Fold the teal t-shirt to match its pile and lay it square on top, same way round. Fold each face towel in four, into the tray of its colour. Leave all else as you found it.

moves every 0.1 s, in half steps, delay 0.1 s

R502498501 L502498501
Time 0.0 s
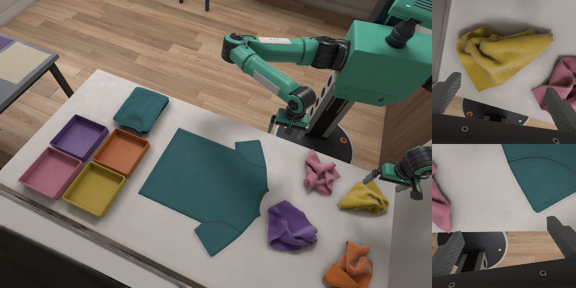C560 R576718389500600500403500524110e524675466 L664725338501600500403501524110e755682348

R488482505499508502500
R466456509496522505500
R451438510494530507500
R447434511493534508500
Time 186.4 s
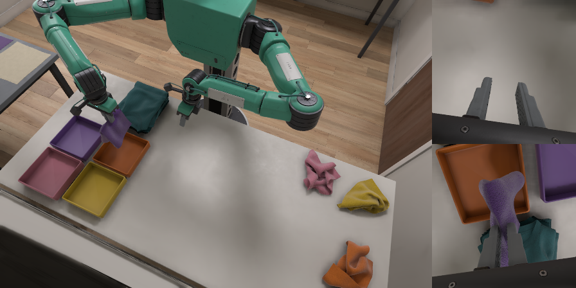C560 R402713400500600500409500542009e350653477 L474718402477597490536518591032e571652371

hold
hold
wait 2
R505510485
R509522469500498500500
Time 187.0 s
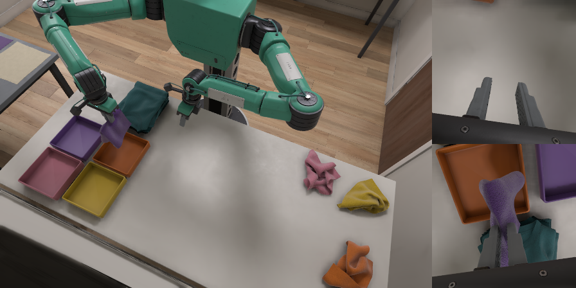C560 R402714398500600500409500542009e350654476 L474718402477597490536518591032e571652371

R509528461
R509526461
R509526461
R508526465498498501500
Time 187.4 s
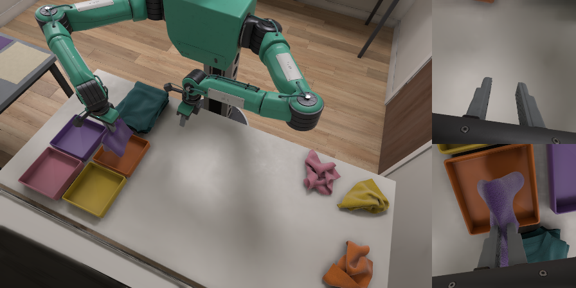C560 R404720390500600501409500541009e354657468 L474718402477597490536518591032e571652371

R504526478498498499500
R498526491497498497500
R494526500497500495500
R493524502497500495500
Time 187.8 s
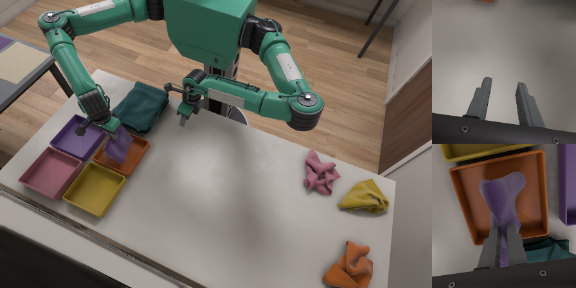C560 R404726386502600499409502540009e355660467 L474718402477597490536518591032e571652371

R494524500
R492526500497500495500
R484520504496500493500
R475514507496500493500
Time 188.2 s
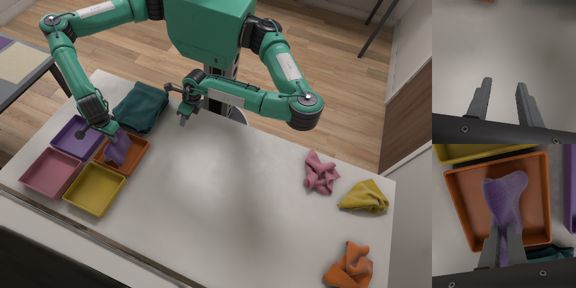C560 R401731386506600497409506541009e353664469 L474718402477597490536518591032e571652371

R472512510496500493500
R472512510497500491500
R472512509495500490500
R472512509495500490500
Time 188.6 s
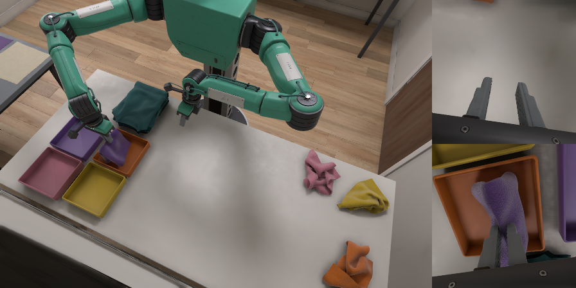C560 R395734388512599495409513540009e350667475 L474718402477597490536518591032e571652371

R469508514496500493500
R464504516496500493500
R463504518496500493500e486502531
R463504518497500491500
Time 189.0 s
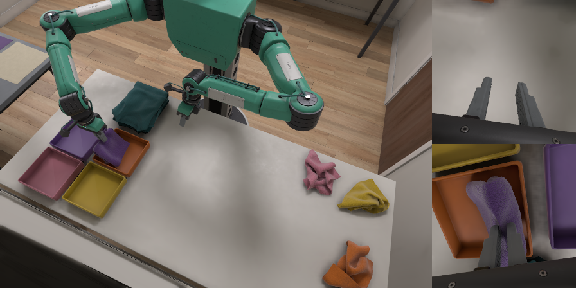C560 R388736391518598492410520540009e347668482 L474718402477597490536518591032e571652371

R463502518496500493500
R463502518496500493500
R464502516496500493500
R463502518497500491500
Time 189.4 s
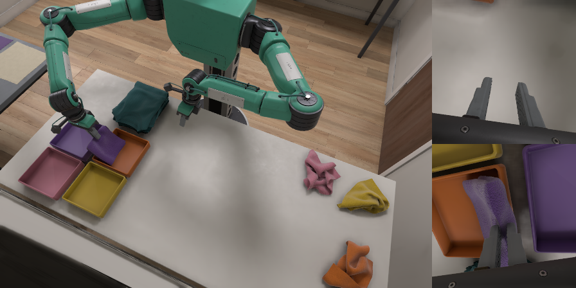C560 R380737394523597489412526539009e344669490 L474718402477597490536518591032e571652371

R465504519498500493497
R468504518498500493500
R468504516496500493500
R466504517496500493500
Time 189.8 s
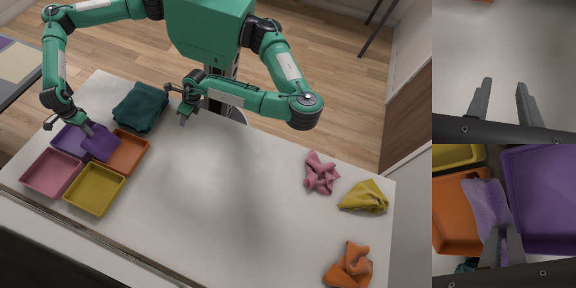C560 R371739398529595487413532538009e343671496 L474718402477597490536518591032e571652371

R466504517497500495500
R466502517497500495500
R468502518496500493500
R468504518496500493500
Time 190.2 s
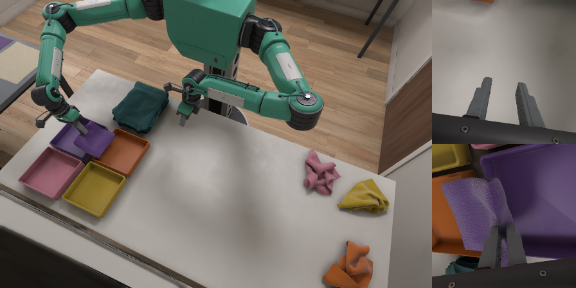C560 R364739401533593485415536538009e342672501 L474718402477597490536518591032e571652371

R470506516497500495500
R471506514499500496500
R473506513499500496500
R473508513
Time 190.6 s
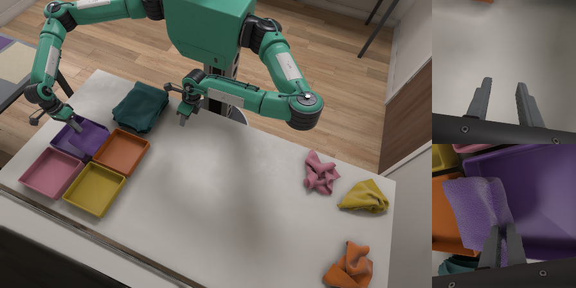C560 R358741404536592484416539538009e341674505 L474718402477597490536518591032e571652371

R473508515499500498500e499498504
R473506515497500497500
R473506515497500497500
R473508515499500498500
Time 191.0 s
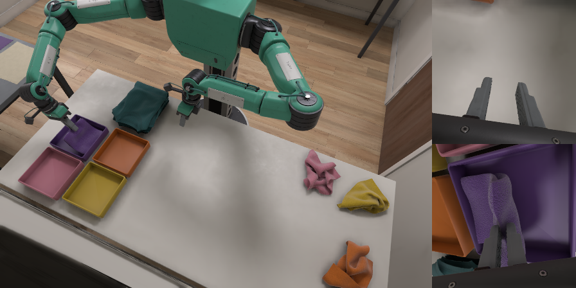C560 R351743407538591483417541537008e341673507 L474718402477597490536518591032e571652371

R480512511499500498500
R488518507
R490520505
R492520506
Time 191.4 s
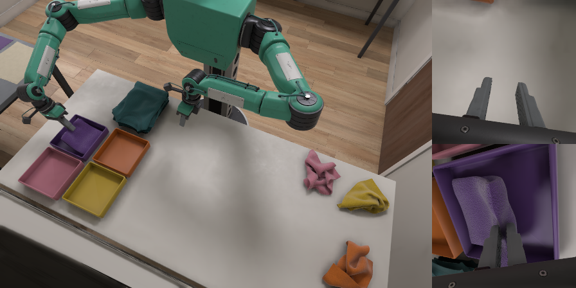C560 R347747408539590483417543537008e341675508 L474718402477597490536518591032e571652371

R496518505
R502516501
R506514500
R506514500
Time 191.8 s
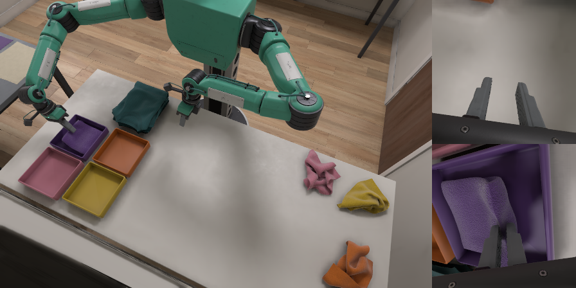C560 R347751409539590483417543537008e341677507 L474718402477597490536518591032e571652371

R506512500
R506512500
hold
hold
